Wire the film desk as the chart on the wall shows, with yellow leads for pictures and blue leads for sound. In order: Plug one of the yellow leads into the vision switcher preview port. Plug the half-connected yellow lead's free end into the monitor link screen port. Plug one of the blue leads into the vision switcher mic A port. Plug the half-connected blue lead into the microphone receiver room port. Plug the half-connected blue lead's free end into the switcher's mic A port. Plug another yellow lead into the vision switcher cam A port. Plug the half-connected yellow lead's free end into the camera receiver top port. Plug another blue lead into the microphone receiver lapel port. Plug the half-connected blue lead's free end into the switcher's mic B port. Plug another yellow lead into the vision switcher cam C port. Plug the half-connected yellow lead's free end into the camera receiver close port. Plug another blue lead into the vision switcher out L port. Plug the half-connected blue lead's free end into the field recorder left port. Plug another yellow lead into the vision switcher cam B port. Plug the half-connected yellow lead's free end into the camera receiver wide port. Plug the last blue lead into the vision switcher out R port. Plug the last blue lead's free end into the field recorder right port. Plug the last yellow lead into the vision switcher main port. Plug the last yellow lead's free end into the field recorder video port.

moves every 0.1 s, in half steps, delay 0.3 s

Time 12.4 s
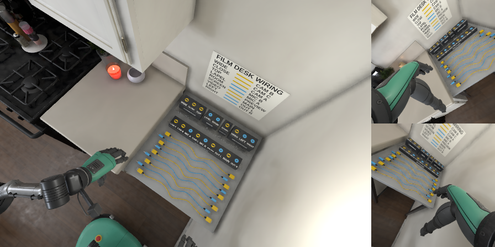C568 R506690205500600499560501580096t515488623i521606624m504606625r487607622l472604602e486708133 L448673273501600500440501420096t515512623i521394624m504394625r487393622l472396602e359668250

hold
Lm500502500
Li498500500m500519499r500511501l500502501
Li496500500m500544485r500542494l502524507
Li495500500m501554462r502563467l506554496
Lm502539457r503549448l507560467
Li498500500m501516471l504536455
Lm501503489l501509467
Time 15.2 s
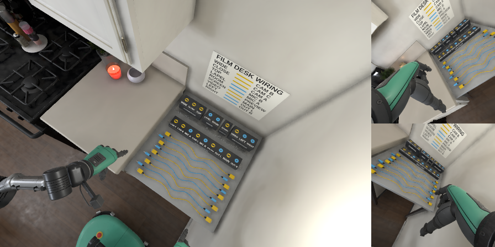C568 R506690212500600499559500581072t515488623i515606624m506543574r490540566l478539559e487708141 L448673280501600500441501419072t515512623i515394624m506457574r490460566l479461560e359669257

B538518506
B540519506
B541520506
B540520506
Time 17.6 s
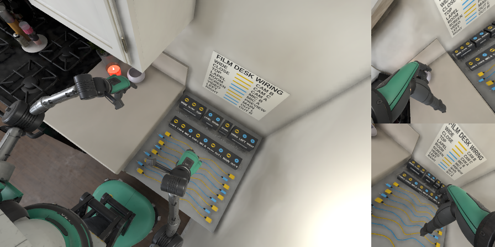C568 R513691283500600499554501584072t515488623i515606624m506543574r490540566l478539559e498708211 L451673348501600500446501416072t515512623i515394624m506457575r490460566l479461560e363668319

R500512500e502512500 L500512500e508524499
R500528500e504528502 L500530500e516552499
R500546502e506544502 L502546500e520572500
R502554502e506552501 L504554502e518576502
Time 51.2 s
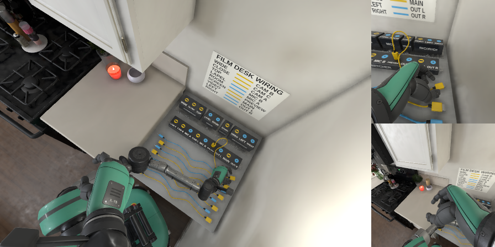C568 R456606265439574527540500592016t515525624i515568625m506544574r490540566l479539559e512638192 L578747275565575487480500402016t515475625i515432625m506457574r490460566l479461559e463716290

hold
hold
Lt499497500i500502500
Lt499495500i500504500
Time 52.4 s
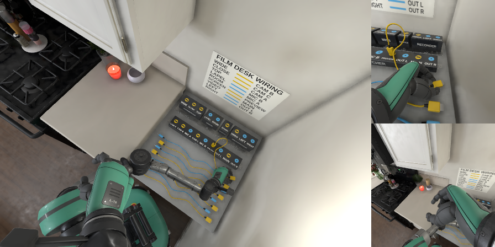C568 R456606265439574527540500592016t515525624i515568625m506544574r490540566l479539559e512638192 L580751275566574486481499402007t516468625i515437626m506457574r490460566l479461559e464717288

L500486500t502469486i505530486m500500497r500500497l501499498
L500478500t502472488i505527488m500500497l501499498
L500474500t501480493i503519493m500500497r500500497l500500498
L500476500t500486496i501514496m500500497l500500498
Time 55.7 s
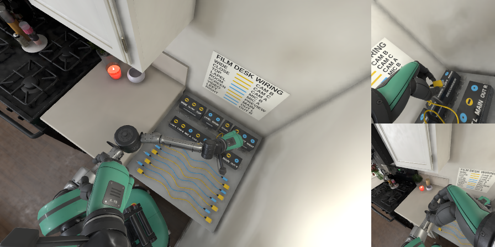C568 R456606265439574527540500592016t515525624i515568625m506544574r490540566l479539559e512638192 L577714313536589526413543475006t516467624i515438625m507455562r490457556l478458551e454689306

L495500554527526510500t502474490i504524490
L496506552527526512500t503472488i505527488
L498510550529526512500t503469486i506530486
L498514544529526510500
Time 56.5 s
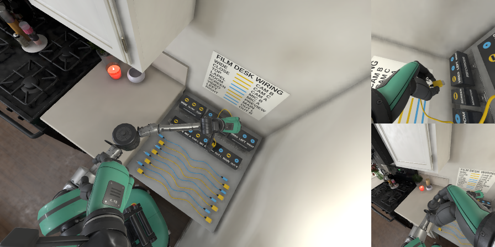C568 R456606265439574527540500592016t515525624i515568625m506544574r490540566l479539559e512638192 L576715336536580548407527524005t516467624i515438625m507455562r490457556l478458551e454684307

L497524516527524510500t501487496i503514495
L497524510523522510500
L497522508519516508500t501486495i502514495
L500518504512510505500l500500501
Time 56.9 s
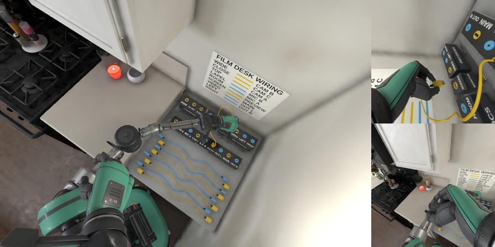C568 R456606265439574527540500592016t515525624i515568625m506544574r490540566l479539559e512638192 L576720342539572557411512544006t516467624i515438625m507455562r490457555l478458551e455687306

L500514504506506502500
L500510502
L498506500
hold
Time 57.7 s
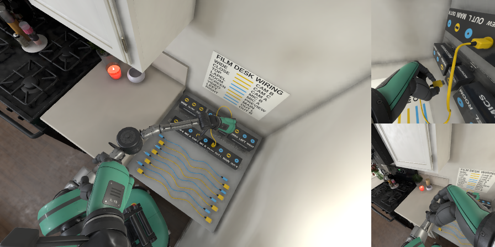C568 R456606265439574527540500592016t515525624i515568625m506544574r490540566l479539559e512638192 L575725343542567561417502555006t516468624i515438625m507455562r490457555l477458551e456690305

hold
L513500493502500500500
L525502486504502500500
L523510486504502500500
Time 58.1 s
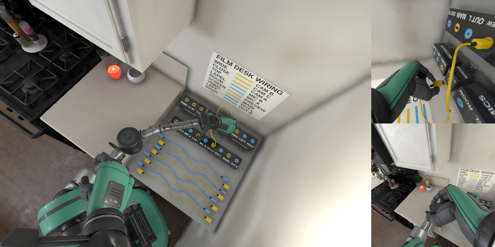C568 R456606265439574527540500592016t515525624i515568625m506544574r490540566l479539559e512638192 L576726343542567561417502555006t516468624i515438625m507455562r490457555l477458551e456690305

L513518493
L504518498
L500510498
L498504502
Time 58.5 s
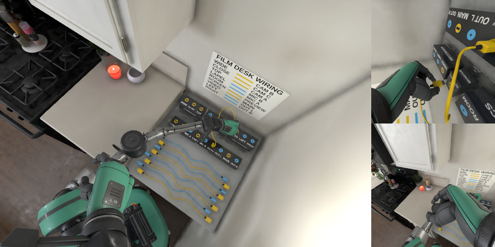C568 R457606265439574527540500592016t515525624i515568625m506544574r490540566l479539559e512638192 L579727341542566562417501556006t516468624i515438625m507455562r490457555l477458551e460691301

L496502502
L486502505
L475502508
L470500503e463492531
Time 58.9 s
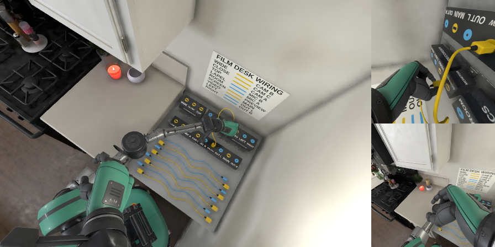C568 R456606265439574527540500592016t515525624i515568625m506544574r490540566l479539559e512638192 L580730341542566562417501556006t516468624i515438625m507455562r490457555l477458551e461692301

L470500495
L481498492
L494498498
L512498505
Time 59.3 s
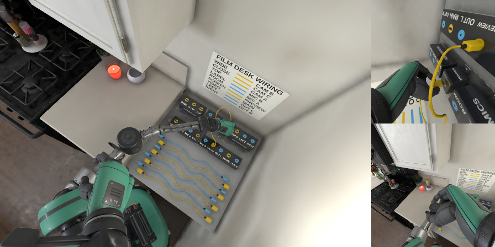C568 R456606265439574527540500592016t515525624i515568625m506544574r490540566l479539559e512638192 L575730342542566562417501556006t516468624i515438625m507455562r490457555l477458551e456692305

L519500510
L514500505
hold
L500498502
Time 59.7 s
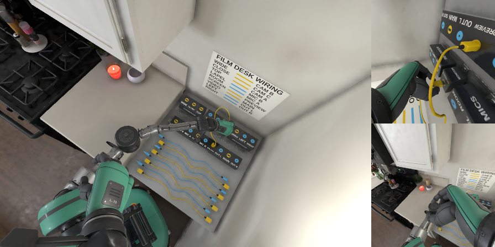C568 R456606265439574527540500592016t515525624i515568625m506544574r490540566l479539559e512638192 L575730342542566562417501556006t516468624i515438625m507455562r490457555l477458551e454691306

hold
hold
hold
hold
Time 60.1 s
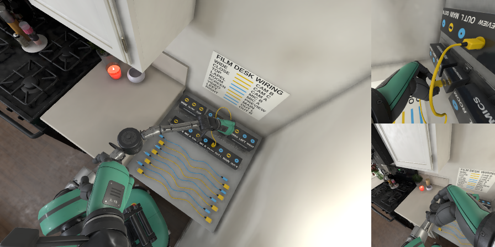C568 R456606265439574527540500592016t515525624i515568625m506544574r490540566l479539559e512638192 L576730343542566562417501556006t516468624i515438625m507455562r490457555l477458551e456692305

L500498498497502494500
L498498500493502487500
L498500502
L498502502
hold
L498502500
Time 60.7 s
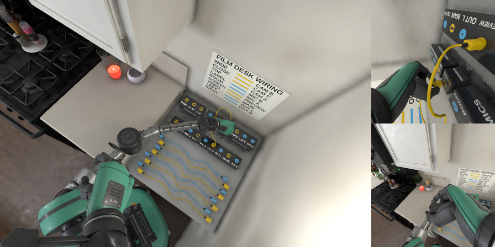C568 R456606265439574527540500592016t515525624i515568625m506544574r490540566l479539559e512638192 L576730343545566561417504556006t516468624i515438625m507455562r490457555l477458551e455693305

hold
L496500502
L498502502502500502500
L500502500504500504500
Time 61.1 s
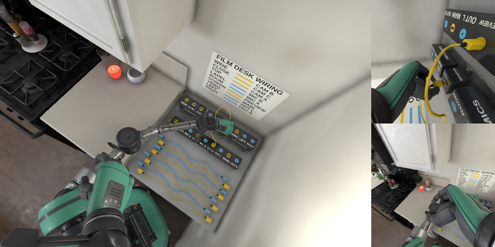C568 R456606265439574527540500592016t515525624i515568625m506544574r490540566l479539559e512638192 L576730343547565560418507556006t516468624i515438625m507455562r490457555l477458551e454694306

L502502498503500506500
L502502498503500506500
L502504500503500506500
L500506502
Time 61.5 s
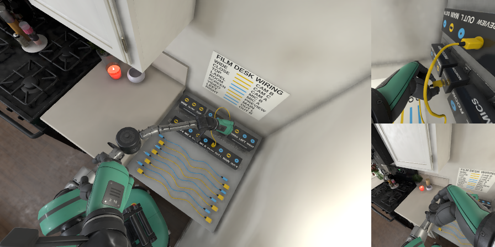C568 R456606265439574527540500592016t515525624i515568625m506544574r490540566l479539559e512638192 L575730343546565561418505556006t516467624i515438625m507455562r490457555l477458551e454693306

Lt501484495i503516494r500500501l501500500
Lt501481494i503519493
Lt502478492i504522491
Lt503475491i505525490
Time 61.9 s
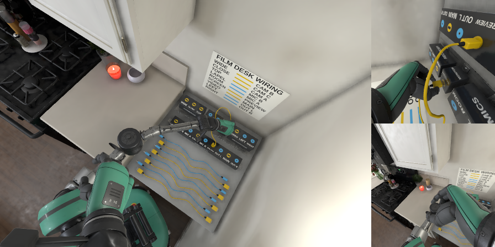C568 R456606265439574527540500592016t515525624i515568625m506544574r490540566l479539559e512638192 L576731343543565562418501557006t516467624i515438625m507455562r490457555l477458551e456693305

Lt503472489i505528488
Lt504469487i506530486
Lt504470487
L500506502500496500500
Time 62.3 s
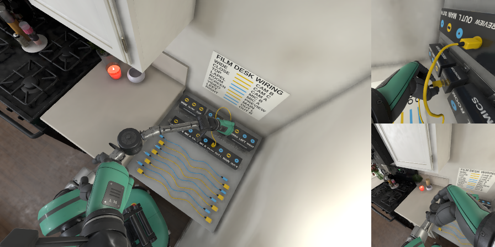C568 R456606265439574527540500592016t515525624i515568625m506544574r490540566l479539559e512638192 L576731343543565562418501557006t515467624i515438625m507455562r490457556l478458551e456693305

L498508504
L496510504500502502500
L496512506500506502500
L498514506500494502500
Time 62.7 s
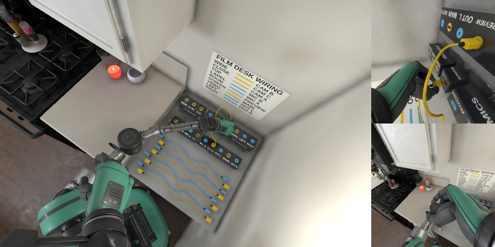C568 R456606265439574527540500592016t515525624i515568625m506544574r490540566l479539559e512638192 L576731343542565563417501555005t515466624i515438625m507455562r490457556l478458551e456693305

L498516506500482502500
L498518506500490502500
L495520510500504502500
Le498504500
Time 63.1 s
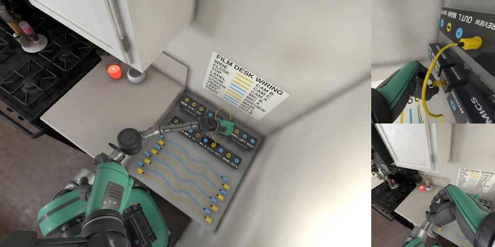C568 R456606265439574527540500592016t515525624i515568625m506544574r490540566l479539559e512638192 L575731343541565564416501554005t515466624i515438625m507454562r490457556l478458551e456693305

L493520511
L493522511
hold
L495522512
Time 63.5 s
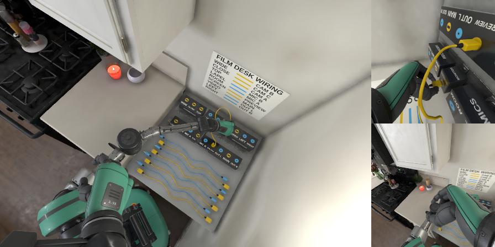C568 R456606265439574527540500592016t515525624i515568625m506544574r490540566l479539559e512638192 L575732343542565563416501554005t515466624i515437625m507454562r490457556l478458551e456692305

hold
Lt507472488
hold
hold
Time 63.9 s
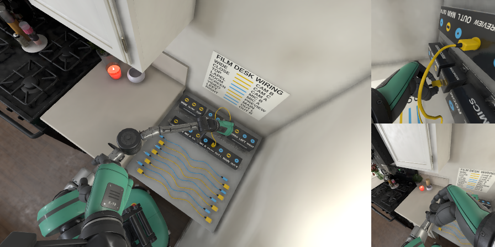C568 R456606265439574527540500592016t515525624i515568625m506544574r490540566l479539559e512638192 L575732343542565563416502554005t514465624i515437625m507454562r490457556l478458551e456692305

L495516508
L498510506t505478492i505524491
L500506504t501492498i501508498
L500502502t498501500i497500500
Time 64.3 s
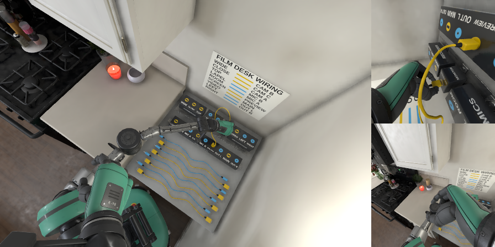C568 R456606265439574527540500592016t515525624i515568625m506544574r490540566l479539559e512638192 L575732343542565563416502554005t515466624i515437625m507454562r490457556l478458551e456692305

L500496502i494499499
L502488502t501502500i499499500
L504482502498502500500t501502500i500499500
L504478500t500503500i499498500
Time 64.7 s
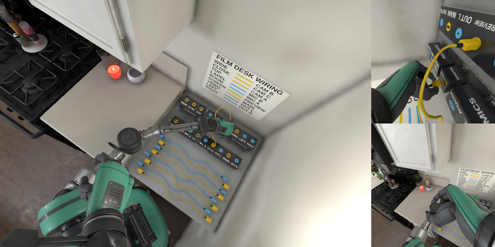C568 R456606265439574527540500592016t515525624i515568625m506544574r490540566l479539559e512638192 L575732343541566563416500554008t514467624i516435626m507454562r490457556l478458551e456692305

L502482500498500500500i500498499
L502486500t500503500i500500499m500501505r500500503l500500502
Li500501500m500502507r500502506l501502505
Lm500502507r500501503l500501503
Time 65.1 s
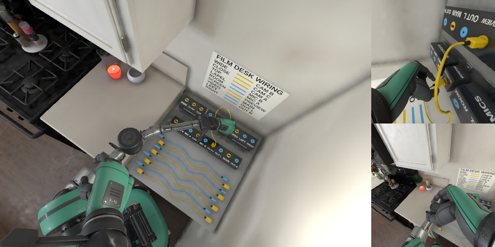C568 R456606265439574527540500592016t515525624i515568625m506544574r490540566l479539559e512638192 L576728344541566562416501554011t514470624i515433626m507454562r490457556l478458551e457691304

L500498500r500502505l501502505
Lm500501503
Lt501501500m500500502r500502503
Lm499500502r500500502l500500502
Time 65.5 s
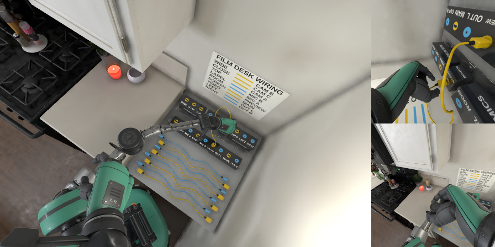C568 R456606265439574527540500592016t515525624i515568625m506544574r490540566l479539559e512638192 L576727344541567562416501554012t514472624i515433625m507457570r490458561l478460555e457690304

Lm499500502r500500502
L500500500m500499502
L502502502500502502500t500498500i500503500
Lt500496500i500505500m500499501
Lt500496500i500505500
Lt500496500i501505500
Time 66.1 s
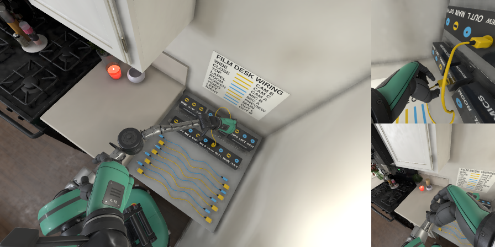C568 R456606265439574527540500592016t515525624i515568625m506544574r490540566l479539559e512638192 L576727344541567562416501554013t515473624i515433625m506457573r490460566l478461560e457690304

Lt500496500i501505500
Li501505500
Lt499496500i500505500
Lt499496500i500505500
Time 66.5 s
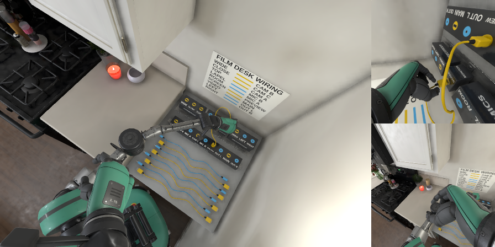C568 R456606265439574527540500592016t515525624i515568625m506544574r490540566l479539559e512638192 L576727344541567562416501555006t515469624i516439626m506456574r490460566l478461560e458690303

Lt500496500i501506500
Lt500495500i500502500
Lt500499500i500503499
Lt501492498i501510497m500500499r500500499l501500499
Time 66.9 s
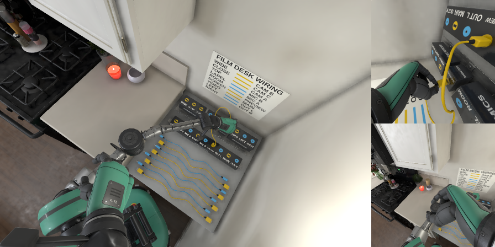C568 R456606265439574527540500592016t515525624i515568625m506544574r490540566l479539559e512638192 L576727344541567562416501555000t515465624i516445626m506456574r490460566l478461560e458690303

Lt502487496i503515495m500500497r500500497l501500497
Lt502484494i503518493
Lt502483494m500500497r500500497l501500497
Lm500500497r500500497
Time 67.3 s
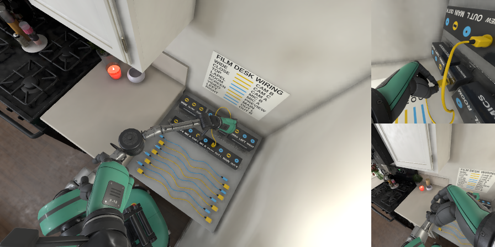C568 R456606265439574527540500592016t515525624i515568625m506544574r490540566l479539559e512638192 L576727344541567562416501555000t514464625i516446626m506456574r490460566l479461559e458690303

Lm500500497l501500498
L498504498m500500497r500500497l500500498
L496506498m500500497l500500498
L496510500
L496516504m500500497r500499498l500499498
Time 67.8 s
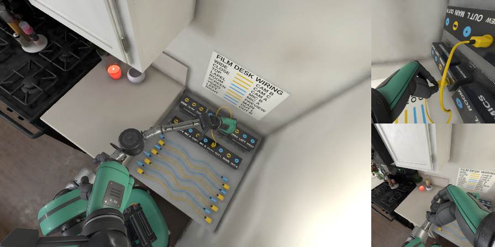C568 R456606265439574527540500592016t515525624i515568625m506544574r490540566l479539559e512638192 L576727344541567562416501555000t514463625i516448626m506456569r490460561l479461555e458690303

L496520504
L496524506
L493528509m500499498r500499499l500499499
L493534511
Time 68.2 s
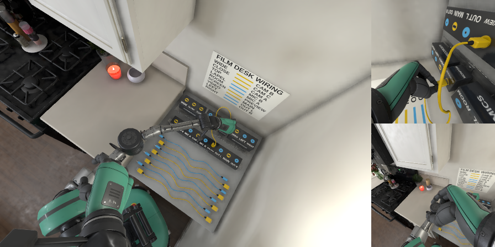C568 R456606265439574527540500592016t515525624i515568625m506544574r490540566l479539559e512638192 L576727344542566562416501555000t514463625i516447626m506456565r490460559l479460553e457691304

L493534507
L496534504i503518493r499499499l500499499
L497530508
L495530512
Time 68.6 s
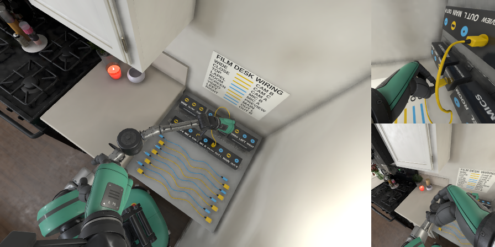C568 R456606265439574527540500592016t515525624i515568625m506544574r490540566l479539559e512638192 L575728344542566562417502555000t513463624i516446626m506455563r490459557l478459551e457692304

hold
hold
hold
L495528510
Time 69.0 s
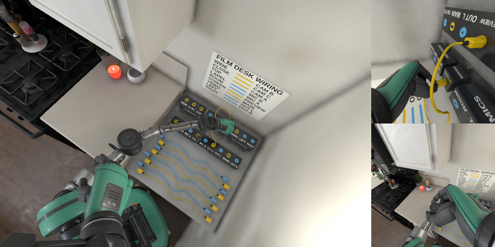C568 R456606264439574527540500592016t515525624i515568625m506544574r490540566l479539559e512638192 L575729344543566562417502555000t513461624i516445626m506455563r490458556l478458551e457692304

L497528508
L498530506
L498530506
L495530508
hold
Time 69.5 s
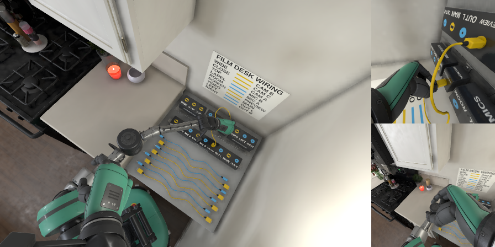C568 R456606264439574527540500592016t515525624i515568625m506544574r490540566l479539559e512638192 L575729343543566562417502555000t512461624i516445626m506455563r490458556l478458551e456692304

L495530510
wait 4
L495518508
L498508504
L500500502t504489496i503518493r500499500
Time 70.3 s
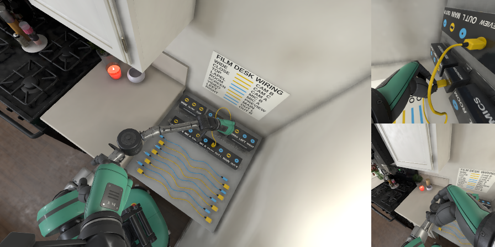C568 R456606264439574527540500592016t515525624i515568625m506544574r490540566l479539559e512638192 L576729343543566562417502555000t512460624i516445626m506455563r490458556l478458551e456692304

L500494502t503494498i502512496m500500501r500500501l501501501
L498496502m500501503r500500502l501501502
L498500502t502494498m500501504
L498502502t501498499i501505498m500501504r500501502l500500503
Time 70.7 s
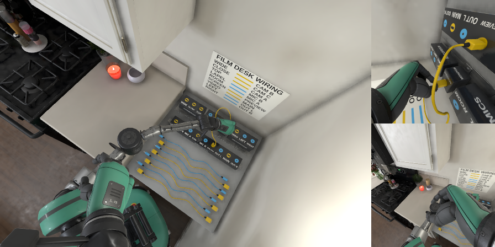C568 R456606265439574527540500592016t515525624i515568625m506544574r490540566l479539559e512638192 L576729343542567562416501555000t513460624i516446626m506455563r490458556l478458551e456691304

Lt501507500i500494500m500500506r500501505l500501503
Lt501512500i499487499m500500506l501502506
Lt500512501i499486499m500500506r500500504l501501505
Li499488499m500500502r500500502
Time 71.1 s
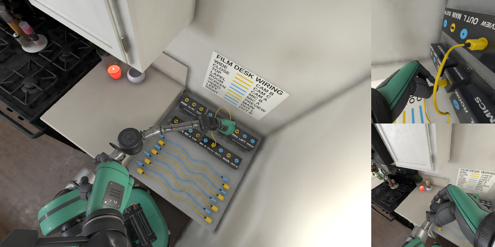C568 R456606265439574527540500592016t515525624i515568625m506544574r490540566l479539559e512638192 L576729343541567562416501555000t515462624i516445626m506457567r490458559l478459554e457691304

Lt500503500i499495500m500500502r500500502
Li499500500m500500501l500500501
L498498498r500501501
L493492489i500502500r500501501e487486511
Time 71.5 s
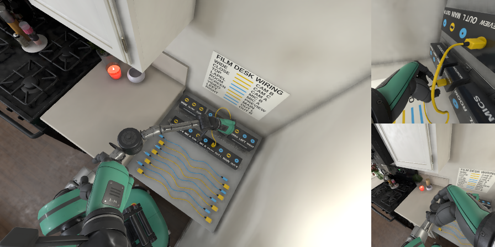C568 R456606265439574527540500592016t515525624i515568625m506544574r490540566l479539559e512638192 L575729343541567562416501555016t515474625i515430625m506456574r490459564l479461559e457691304

L486484479
L482478474
L480474472
L484472477500498500500
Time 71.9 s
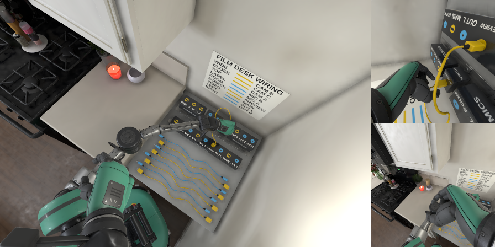C568 R457606265439574527540500592016t515525624i515568625m506544574r490540566l479539559e512638192 L575728342541567562416500555016t515474624i515431625m506457574r490460566l478461560e456690305

L489476483
L495486492
hold
hold
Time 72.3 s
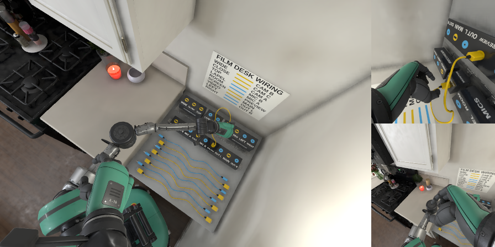C568 R456606265439574527540500592016t515525624i515568625m506544574r490540566l479539559e512638192 L571723337541567563416501554015t515474624i515432625m506457574r490460566l478461560e450686309

hold
L491492493494492501500
L479486486488484501500
L466478479482478500500
L454476472478472500500
